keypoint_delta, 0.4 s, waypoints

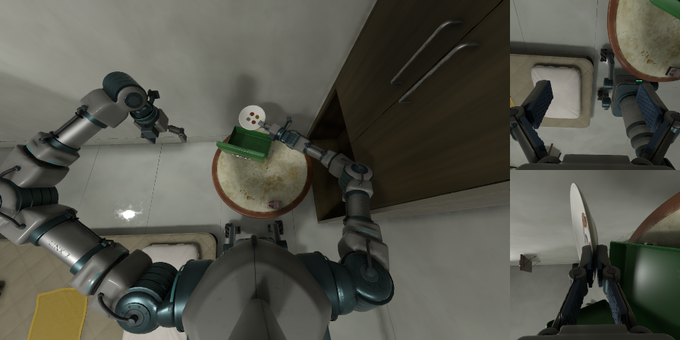R 36 780 567, -69 29 66, 37 93 -2, 3. L -301 524 311, 0 100 0, 100 0 6, 96. Camera 1460, 0 93 36, 100 0 0

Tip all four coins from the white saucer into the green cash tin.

R523546497492509488494496497 L500500500
